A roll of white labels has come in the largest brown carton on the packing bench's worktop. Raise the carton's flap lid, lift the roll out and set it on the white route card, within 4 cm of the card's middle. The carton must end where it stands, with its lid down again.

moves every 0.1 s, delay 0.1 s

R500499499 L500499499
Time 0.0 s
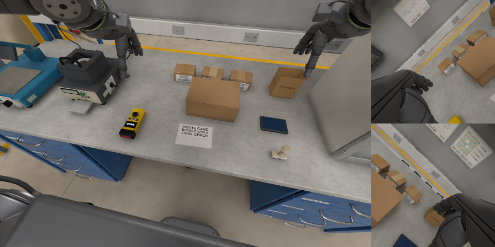C553 R576561337500600500522500598081t513490603i518589604m503590605r489590602l476588586e613514251 L469563341500600500478500402081t513510603i518411604m503410605r489410602l476412586e399508278

Lt506497501i500497499m500499500
Lt531478501i501492497m500492499r500497499
Lt548452489i503479488m500478494r499490496l498496498
Lt542431472i504474481m500472489r497477487l495492494
Lt509426460i504477481m500475486r496474483l492487488
Lt489447468i502488488m500482487r497484489l492488488
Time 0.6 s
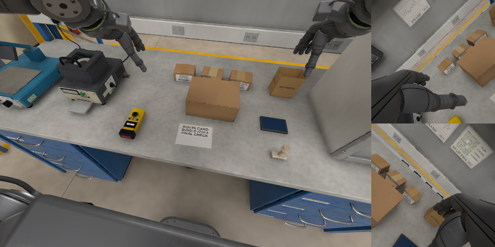C553 R576561337500600500522500598081t513490603i518589604m503590605r489590602l476588586e613514251 L469563341500600500478500402064t561468595i520392594m503390600r488399597l475409584e400507278

Li501496496m500492493r498491492l495494494
Lt494491493m500498498l498497497
Lt496497498i499515509m501511507r500502501l499500499
Lt500501502i498536510m501529511r502519511l501507504
Lt502504504i498544502m501545505r503538511l503524508
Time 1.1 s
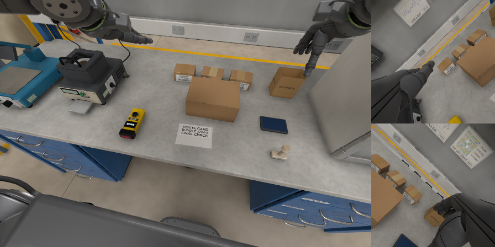C553 R576561337500600500522500598081t513490603i518589604m503590605r489590602l476588586e613514251 L469563341500600500478500402021t552415562i522386588m503377592r485381584l468400576e400507278

Lt503505504i498533494m500542496r503543501l505535503
Lt503503502r502531496l504530497
Li500505497r501515496l502517495
Lt501501500r500507497
Lm500501499l501503498
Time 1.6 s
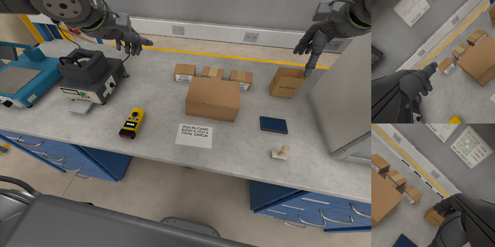C553 R576561337500600500522500598081t513490603i518589604m503590605r489590602l476588586e613514251 L469563341500600500478500402000t554419567i519432589m504428594r489430591l473439579e400507278

L499499499l501502498
L495498501501498499500
L487496505501496496500e492505494
L477494511502492493500e486510490
L465492516503489490500e480515485
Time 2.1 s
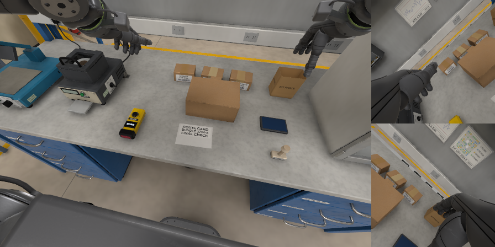C554 R576561337500600500522500598081t513490603i518589604m503590605r489590602l476588586e613514251 L467563341501600500479500402000t554420567i520432588m504429593r489434589l474442577e399508277

L455492520504486487500e475522481
L446494522504483484500e471529478
L440499523504481481500e469538478
L437507524503481477500e468547479
L439518525502481475500e469556483
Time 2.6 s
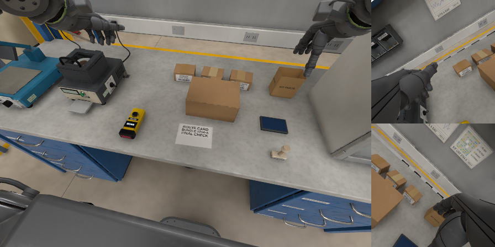C553 R576561337500600500522500598081t513490603i518589604m503590605r489590602l476588586e613514251 L451560350519598506499506400000t554420567i520432588m504429593r489434589l474442577e388518270

L446530526501483473500e473565490
L459542527500486472500e480572500
L480553530499490472500e487576510
L505561532498495473500e498578524
L533565534497500475500e509575538
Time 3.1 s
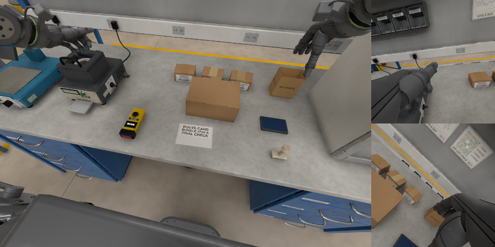C553 R576561337500600500522500598081t513490603i518589604m503590605r489590602l476588586e614514251 L433571361551585514523502403000t554420567i520432588m504429593r489434589l474442577e378543266

L561563535496505478500e521570549
L588556534497511483500e534558562
L611545531499516489500e545543570
L624534524502520495500e555525575
L630524516505522502500e561506574
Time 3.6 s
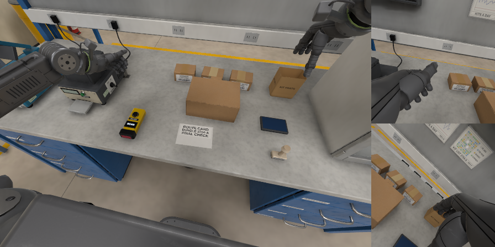C554 R576561337500600500522500598081t513490603i518589604m503590605r489590602l476588586e614514251 L456595374574567505515491401000t554420567i520432588m504429593r489434589l473442577e387569285

L627515507508523508500e567491571
L619507501511523513500e569475564
L605502498514523517500e569464555
L588498498517521520500e567455545
R500500498e499500501 L570495500520519521500e563450535
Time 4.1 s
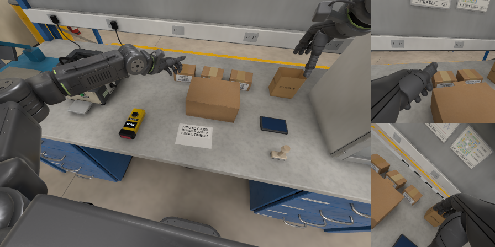C554 R576561337500600500522500598081t513490603i518589604m503590605r489590602l476588586e613514250 L503602377567573489484500401000t554420567i520432588m504429593r489434589l473442577e411566311

Re500501502 L554491503521516522500e558447525
L540488506521513521500e554449517
L528486509519510520500e546453509
L518485510518508517500e539458504
L511486510515506514500e531467501
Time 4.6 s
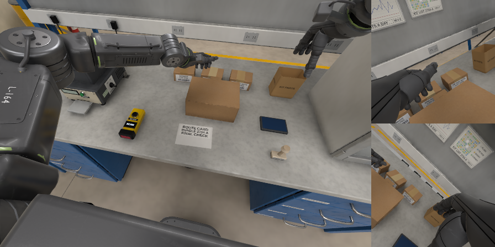C554 R576561337500600500522500598081t513490603i518589604m503590605r489590602l476588586e613514250 L524600379542591498460517410000t554420567i520432588m504429593r489434589l473442577e433547321

L506487509512504511500e524474499
L503491505508503508500
hold
L499497500
hold
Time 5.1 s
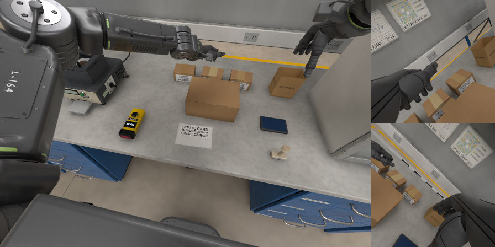C554 R576561337500600500522500598081t513490603i518589604m503590605r489590602l476588586e613514250 L527596383529595511452524416000t554420567i520432588m504429593r489434589l473442577e442537320

L499499499
hold
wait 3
L499499497
hold
hold
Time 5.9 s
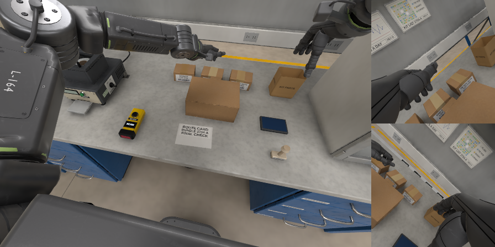C554 R576561337500600500522500598081t513490603i518589604m503590605r489590602l476588586e613514250 L527596383529595511451524416000t554420567i520432588m504429593r489434589l473442577e442537320

hold
hold
L504508507501499500500
L509517517502497501500
L517529529503495502500
L521537537504494503500
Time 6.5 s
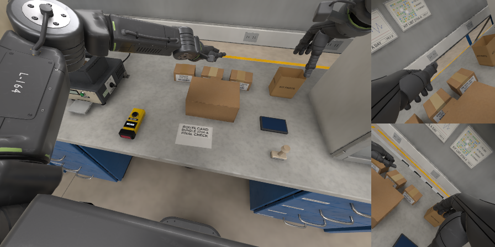C554 R576561337500600500522500598081t513490603i518589604m503590605r489590602l476588586e613514251 L529598386528595512453525416000t554420567i520432588m504429593r489434589l473442577e444538321

L523543539504494503500
L521546535504494502500
L515546526
L508547516503497501500
L503546507502498501500
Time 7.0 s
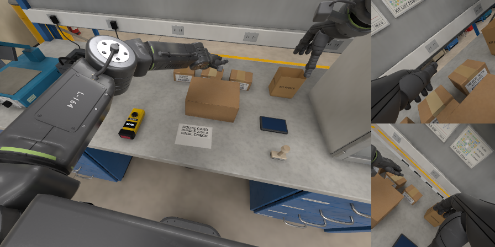C554 R576561337500600500522500598081t513490603i518589604m503590605r489590602l476588586e613514250 L537615399524596517457526413000t554420567i520432588m504429593r489434589l473442577e463554322

L500544500501499501500
L498535493497499502500
L496522486493500504500
L495507482490500505500
L495495481489500506500
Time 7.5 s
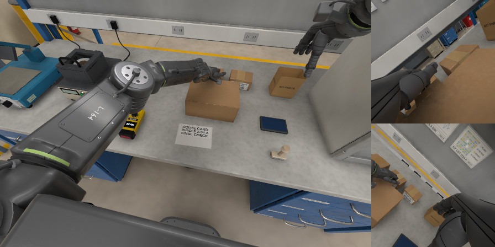C554 R576561337500600500522500598081t513490603i518589604m503590605r489590602l476588586e613514250 L537630399521597515458522412000t554420567i520432588m504429593r489434589l473442577e470567320

L496482485491500505500
L497471489494500504500
L497458490494500505500
L497447488494500507500
L496439482492500509500e494458500
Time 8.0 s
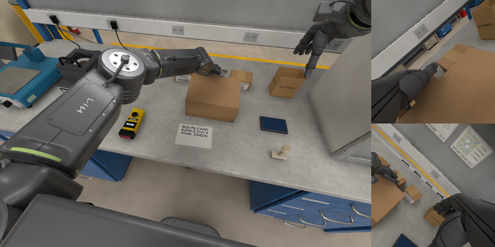C554 R576561337500600500522500598081t513490603i518589604m503590605r489590602l476588586e613514250 L536621394514599504457510410000t554420567i520432588m504429593r489434589l473442577e467560321

L495436475491499510500e495454499
L492437467490499511500i499501499e493452497
L491441459490499511500
L489447452491499510500
L488454446493499508500
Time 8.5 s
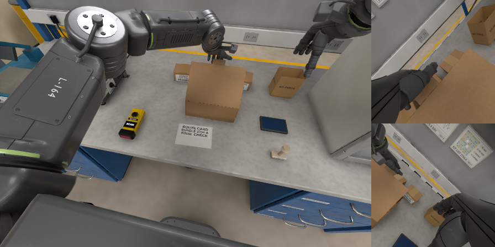C554 R576561337500600500522500598081t513490603i518589604m503590605r489590602l476588586e613514250 L533597383500600493458493410000t554420567i519433588m504429593r489434589l473442577e463542321

L487462440i501500500e472458490
L485469435497500503500e469460488
L484478432
L483487429
L484497429
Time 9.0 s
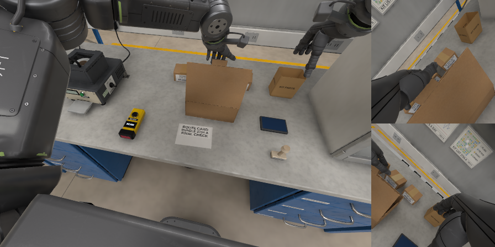C554 R576561337500600500522500598081t513490603i518589604m503590605r489590602l476588586e613514250 L528584359495599488459487410000t554420567i520433588m504429593r489434589l473442577e452525317

L484506429e478482489
L485516432e485486491
R499499499 L486523437
L488526447
L491523460
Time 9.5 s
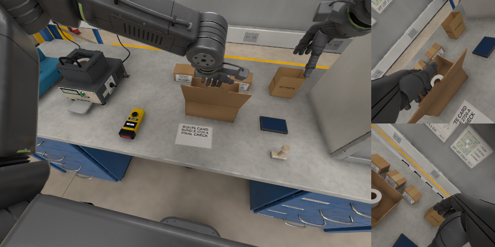C554 R576561337500600500522500598081t513490603i518589604m503590605r489590602l476588586e613514251 L522588334494599488459487410000t554420567i520433588m504429593r489434589l474442577e443518313

L496509484
L501494508499499500500
L507486532500497500500
L511487549501495500500e512505504
L514494559501493499500e520511508
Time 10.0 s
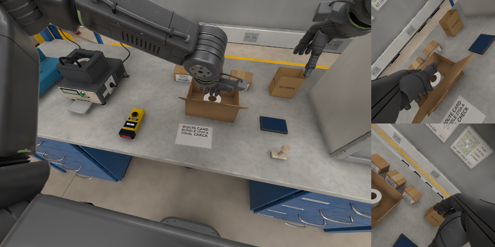C553 R576561337500600500522500598081t513490603i518589604m503590605r489590602l476588586e613514251 L522589333494599488460486409000t554420567i520433588m504429593r489434589l474442577e443518313

L515501564502492499500e526516510
L515507566502491499500e529520511
L515511566503490499500
L515519564503490499500
L514528559503491499500
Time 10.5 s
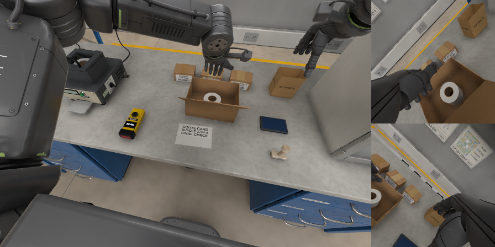C554 R576561337500600500522500598081t513490603i518589604m503590605r489590602l476588586e613514250 L529591358496599488471487405000t554420567i520433588m504429593r489434589l474442577e452524317

L511540549
L508548539502496500500
L505548526
L503541517
L501527508e509526503
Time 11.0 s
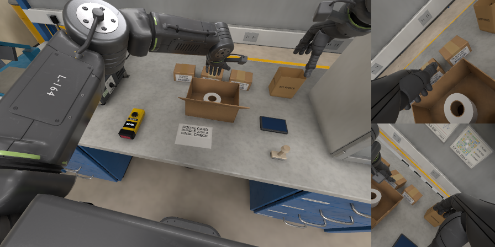C554 R576561337500600500522500598081t513490603i518589604m503590605r489590602l476588586e613514250 L533607375497599489478488403000t554420567i520433588m504429593r489434589l473442577e464539320

L499514503501499499500
hold
hold
hold
L499500499
hold
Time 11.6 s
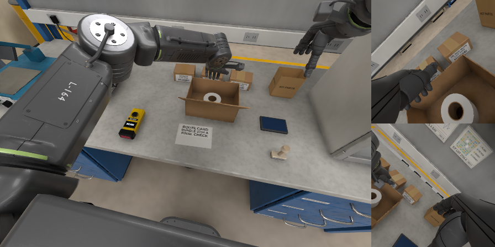C554 R576561337500600500522500598081t513490603i518589604m503590605r489590602l476588586e613514250 L534612377498599490479489403000t554420567i520433588m504429593r489434589l473442577e466545321

Lt509508504i499494504m500498501
Lt515535518i499481507m500489502r500493503l500497502
Lt502566530i499467505m500478504r500479506l501484507
Lt471586525i499465498m500471500r501466503l501467504
Lt448578507m499473496r501465496l501461494
Lt456550494i499490495m499482494r501480495l500471487
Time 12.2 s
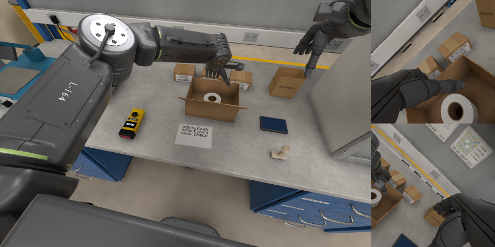C554 R576561337500600500522500598081t513490603i518589604m503590605r489590602l476588586e613514250 L534612377498599490479489403063t560480597i519400594m504408597r489413595l474425584e466545321

Lt474524489r500490495l500485488
Lm500496498r500495497
hold
Lt499501498
L499501499500499500500t499497502i500504504m500504504r500503503l501504504
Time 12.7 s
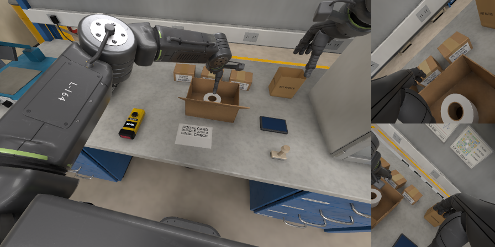C554 R576561337500600500522500598081t513490603i518589604m503590605r489590602l476588586e613514250 L534612377498599490479489403081t514531591i518390589m503389591r489389588l474395570e466545321

L500506498499495500500t499491507i500509508m500510508r500509508l502509509
L501512498499490500500t499489508i500511509m500513509r500512509l502509509
L502520498498485500500t499491506i500512508m500509506r500512508l501508507
L502528499498484500500i500507504m500506503r500506504l500503503
L502536501498487500500t500496502i500504502m500503502r500504502l500502502
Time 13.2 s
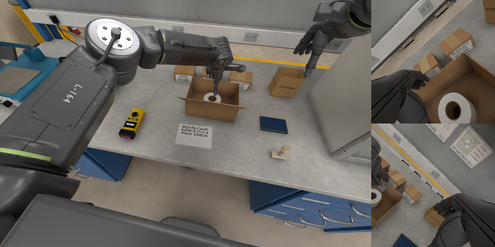C554 R576561337500600500522500598081t513490603i518589604m503590605r489590602l476588586e613514250 L534615377499599488487488402081t513521597i518401599m503401600r489401597l476405580e469547321

L501542501499492500500t500499501i500502501m500501500r500501501
L500544501t500497501i500507503m500504502
L499543501500498500500t500504498i500500501m500501501
L499539500t500498501i500499500e511537494
L498533499t500501500e507534494
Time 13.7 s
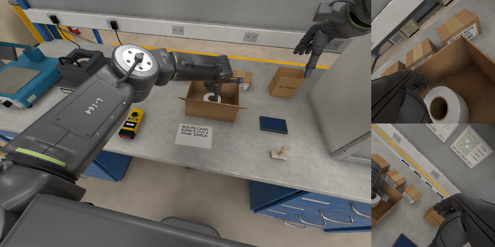C554 R576561337500600500522500598081t513490603i518589604m503590605r489590602l476588586e613514250 L535631377500599486499486401081t513517600i518408603m503406602r490404599l476407582e475559319

L498522498t501498501i500499499
Lt500499500
hold
Lt500495503i500505503m500504502r500505502l500503503
Lt500491504i500511504m500510502r500511503l500508505
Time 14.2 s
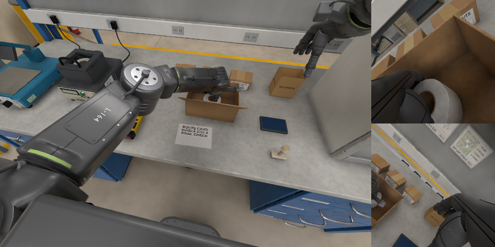C554 R576561337500600500522500598081t513490603i518589604m503590605r489590602l476588586e613514250 L535640377500599486499486401081t513516600i518405601m503405603r490404599l476407582e476567318

Lt500488504i500514504m500512503r500513503l500509506
Lt500499500i500501500m500511501l500510505
Lt500498501i500504501m500502501r500507500
Lt500484504i500510503m500505501l500503501
Lt500467504i499519503m500508501
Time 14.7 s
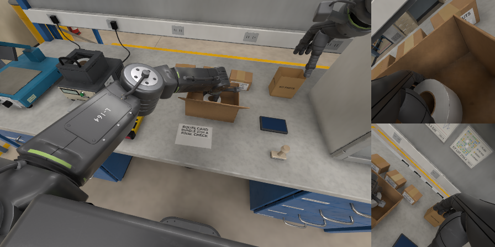C554 R576561337500600500522500598081t513490603i518589604m503590605r489590602l476588586e613514250 L535640377500599486499486401081t513514602i518413604m503414605r490418602l476420589e476567318

Lt501458502i499520502m500511500r500505501
Lm501512500r500507501
Lt500466501i499520502m501513500r500508501
Li499521502m501514500
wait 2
L499496499
L499490499
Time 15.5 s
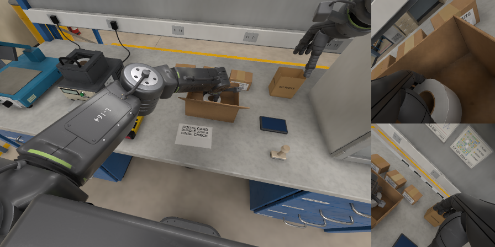C554 R576561337500600500522500598081t513490603i518589604m503590605r489590602l476588586e613514251 L535640378500599487499487401077t513505604i518417605m503414605r489420602l476420589e476567318

L499483499
L498476499
L498466498
L498456498
L498447498
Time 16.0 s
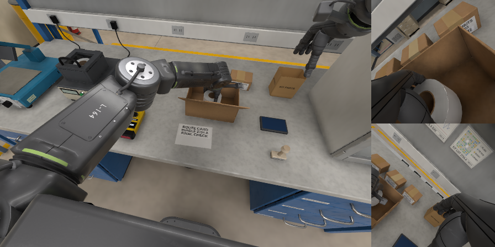C554 R576561337500600500522500598081t513490603i518589604m503590605r489590602l476588586e613514250 L535634377500599486499486401077t513505604i518417605m503414605r489420602l476420589e474563319

Re499500502 L499445499e493469503
L499450499t499469501i498520502r501507500
L499459498
L498474498
hold
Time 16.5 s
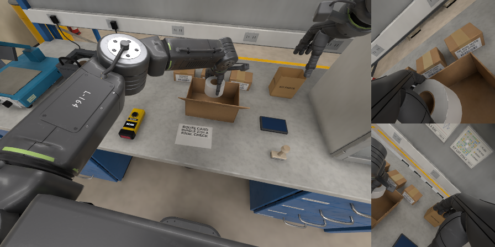C554 R576561337500600500522500598081t513490603i518589604m503590605r489590602l476588586e613514250 L535614377500599486499486401077t513505604i518417605m503414605r489420602l476420589e471552320

L498494499
hold
hold
hold
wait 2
L498498499
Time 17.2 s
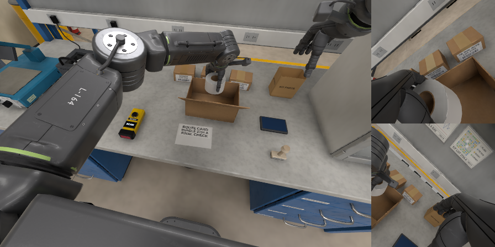C554 R576561337500600500522500598081t513490603i518589604m503590605r489590602l476588586e613514250 L535611377500599486499486401077t512505604i518417605m503414605r489420602l476420589e470550320

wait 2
L496487491
L494474481
L491459470
L488448463e474457497
L487442458t499469501m502514500r501508501e476447492
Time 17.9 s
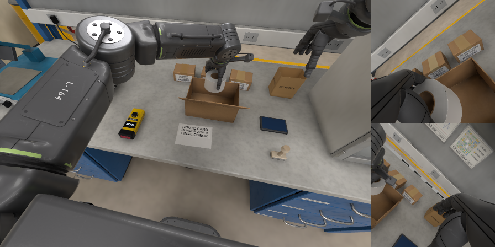C554 R576561337500600500522500598081t513490603i518589604m503590605r489590602l476588586e613514250 L533603372500599487499487401077t512505604i518417605m503414605r489420602l476420589e466545321

L487440455e479440486
L486444449e480438480
L485451443e482436474
L484461436e484439470
L483471431e486442466
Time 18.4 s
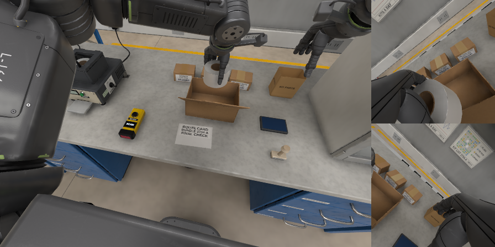C554 R576561337500600500522500598081t513490603i518589604m503590605r489590602l476588586e613514250 L529582353501599487499487401077t512505604i518417605m503414605r489420603l476420589e456523316

L482481427e487452467
L482488426e487462471
L482495425e488471475
L482501426t501470501r501507500e493474475
L481516433e500480480
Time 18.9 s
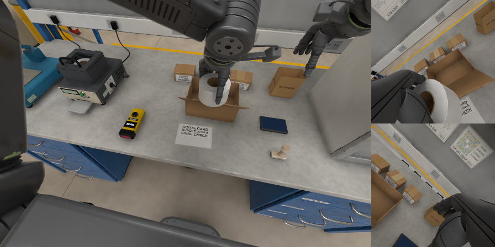C554 R576561337500600500522500598081t513490603i518589604m503590605r489590602l476588586e613514251 L522576326501599487499487401077t512505604i518417605m503414605r490420603l476420589e450504304

L481532442e508489489
L482550460e515504505
L484563478e517525523
L486570494e518540534
L488572504e513554541
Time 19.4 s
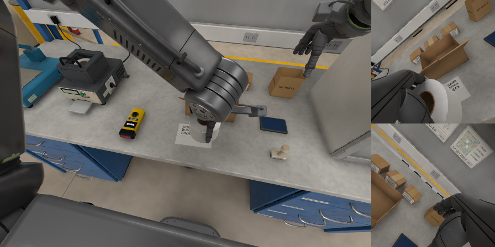C553 R576561337500600500522500598081t513490603i518589604m503590605r489590602l476588586e613514251 L516592309500599487499487401077t512505604i518417605m503414605r490420603l476420589e453501302

L490570514e508559540
L491567523e499565538
L493562534e494562531
L494557543e492555524
L495551547e490550518
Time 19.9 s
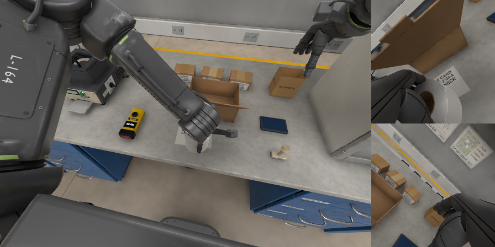C554 R576561337500600500522500598081t513490603i518589604m503590605r489590602l476588586e613514251 L513619317500599486499486401077t512505604i518417605m503414605r490420603l476420589e456523316

L495545546t502470501r501508500e489547514
L496537537e489542511
L497530526e491537508
L498525515e492534506
L498522508t500477502i498515502m500510501r500506500l500501501
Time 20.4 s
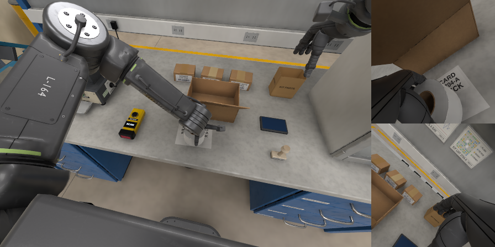C554 R576561337500600500522500598081t513490603i518589604m503590605r489590602l476588586e613514250 L512635331500599486499486401077t514505604i518417605m503415605r490421602l476420589e453541322

L498516504t500493501i499505501m500503500r500502500l500500501
Lt500501500i500499500m500499500r500499500l500499500
Lt500501500i500499500r500499500
Lt499502500i500499500m501499500r500499500l500497499
Lt499501500i500499500m501498500r500498500l500497498
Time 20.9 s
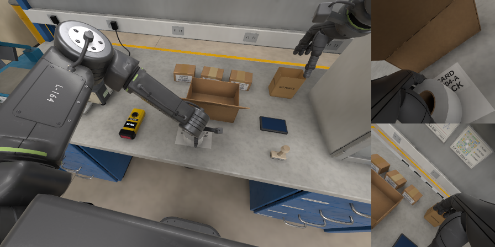C554 R576561337500600500522500598081t513490603i518589604m503590605r489590602l476588586e613514251 L512640333500599486499486401081t514508603i518413605m503412605r489419602l476419590e451548323

Lt499504499i500497499m500495498r501492500l500494497
Lt499508496i500491496m500490495r500487497l500490494
L499500499t499508495i499491495m500492496r500489497l500488492
Lt499506496m500497498
Lt501500500i500499500m500501501r500497499
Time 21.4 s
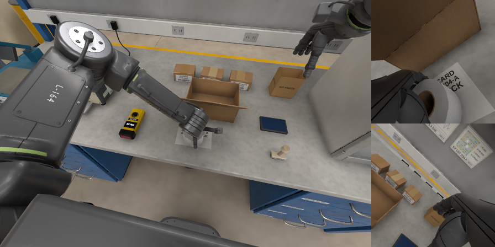C554 R576561337500600500522500598081t513490603i518589604m503590605r489590602l476588586e613514251 L512641333500599486499486401081t513518599i518404600m504403601r490406600l477410584e451548323

Lt500498501i500502501
L499495499t499497502l499497498
L499483499t501499500
L500468498t500499500
L501454495l499500500e492469495
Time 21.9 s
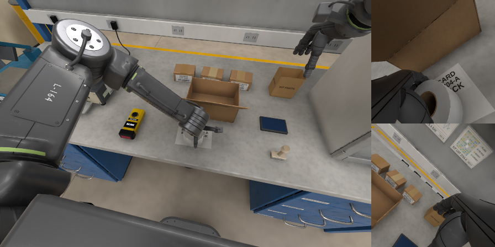C554 R576561337500600500522500598081t513490603i518589604m503590605r489590602l476588586e613514250 L512638333500599486499486401081t514516600i518405601m504405602r490404599l476406582e451548323

L504446488t499500500l500501500e495464493
L511445475e504463492
L518448462e518457488
L523451453e527456486
L524451453e530454482
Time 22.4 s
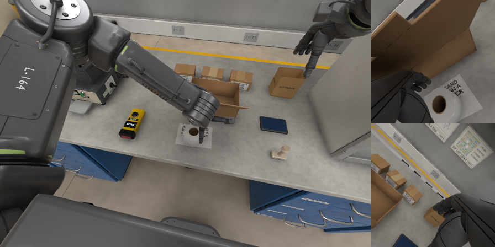C554 R576561337500600500522500598081t513490603i518589604m503590605r489590602l476588586e613514250 L516618325500599487499487401081t513516600i518405601m504405602r490404599l476407582e451534320

L523446464l500500501e524451477
L521442482e514455476
L518441506e501465481
L515444528e493478488
L513450546e490490495
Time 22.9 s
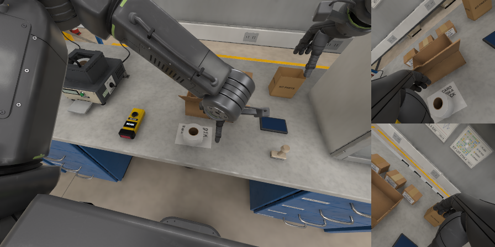C553 R576561337500600500522500598081t513490603i518589604m503590605r489590602l476588586e613514251 L525597317500599487499487401081t513516600i518405601m504405602r490404599l476407582e458516312

L512458557e494499500
L513468564e501507504
L513478568e509514507
L513490570e516520510
L513501571
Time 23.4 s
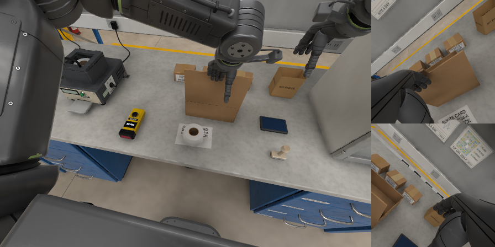C554 R576561337500600500522500598081t513490603i518589604m503590605r489590602l476588586e613514251 L531582340500599485499485401081t513516600i518405601m504405602r490404599l476407582e457515312

L513514570
L512525567
L511538561
L509548553
L507558544
